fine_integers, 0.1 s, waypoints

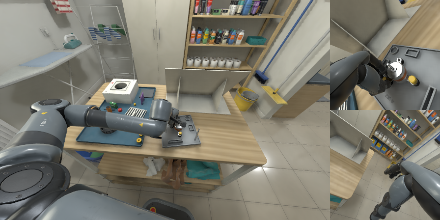R 380 -418 372, 1 0 -100, 100 1 1, 96, tips 17 -13 122, 29 106 123, 6 107 125, -18 107 121. L 489 75 40, -1 2 -100, -99 15 1, 4, tips 16 -36 123, 24 -56 123, 6 -57 124, -14 -43 57. Base. Head 15 45. Camera 128 21 512, 68 18 -71, 25 -97 0
37999,-41844,37182,22109,22220,102,9600,1689,-1275,12192,2906,10600,12348,560,10703,12460,-1797,10681,12107,48926,7483,3974,-20428,23848,298,371,1623,-3628,12263,2433,-5596,12345,560,-5700,12355,-1354,-4275,5674,0,0,0,2542,7896

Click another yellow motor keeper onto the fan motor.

38026,-41916,37142,22114,22225,102,9600,1682,-1266,12195,2905,10593,12350,560,10697,12462,-1797,10676,12109,48904,7585,3857,-20427,23845,288,0,1886,-5842,11393,2329,-4667,11969,560,-4475,11796,-1335,-4188,5669,0,2,9,2549,7896
